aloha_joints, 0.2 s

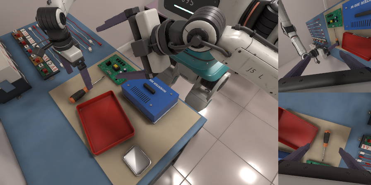R joints 93 38 -90 87 90 -90 41, 534 -205 112, 6 0 -100, 12 -99 0, 128. L joints 90 47 -69 120 95 -49 -103, 450 -20 311, 30 -80 -51, 14 57 -81, 128. Torso joints 318. Base. Camera 615 302 614, -35 -45 -82, -74 67 -5
[1.565, 0.820, -1.204, 2.086, 1.657, -0.859, -1.806, 1.00, 1.630, 0.668, -1.569, 1.515, 1.573, -1.570, 0.723, 1.00, 0.318, 0.000, 0.000, 0.000]

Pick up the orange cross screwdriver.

[1.581, 0.824, -1.175, 2.008, 1.836, -1.054, -1.930, 1.00, 1.632, 0.667, -1.567, 1.514, 1.575, -1.574, 0.722, 1.00, 0.316, 0.000, 0.000, 0.000]
